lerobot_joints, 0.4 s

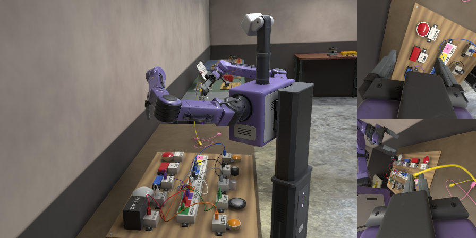R joints 95 68 97 107 -17 -69 4, 492 -136 341, 7 88 -46, 73 -36 -58, 12. L joints 122 70 76 114 -38 -107 30, 464 267 283, 14 -16 -98, -75 -66 0, 94. Torso joints 743. Base. Camera -661 1408 749, 63 -72 -29, -76 -65 -4
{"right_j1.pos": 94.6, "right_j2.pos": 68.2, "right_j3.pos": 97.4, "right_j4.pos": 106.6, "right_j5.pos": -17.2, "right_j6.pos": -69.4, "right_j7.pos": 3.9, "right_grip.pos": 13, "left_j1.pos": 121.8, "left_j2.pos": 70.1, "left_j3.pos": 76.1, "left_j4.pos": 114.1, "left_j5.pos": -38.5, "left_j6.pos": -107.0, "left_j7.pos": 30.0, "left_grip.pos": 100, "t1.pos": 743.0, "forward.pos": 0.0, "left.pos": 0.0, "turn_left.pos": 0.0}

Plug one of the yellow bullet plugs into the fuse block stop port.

{"right_j1.pos": 100.4, "right_j2.pos": 67.7, "right_j3.pos": 103.6, "right_j4.pos": 108.9, "right_j5.pos": -30.7, "right_j6.pos": -61.8, "right_j7.pos": -8.8, "right_grip.pos": 0, "left_j1.pos": 121.8, "left_j2.pos": 70.1, "left_j3.pos": 76.1, "left_j4.pos": 114.2, "left_j5.pos": -38.6, "left_j6.pos": -106.9, "left_j7.pos": 29.9, "left_grip.pos": 100, "t1.pos": 743.6, "forward.pos": 0.0, "left.pos": 0.0, "turn_left.pos": 0.0}
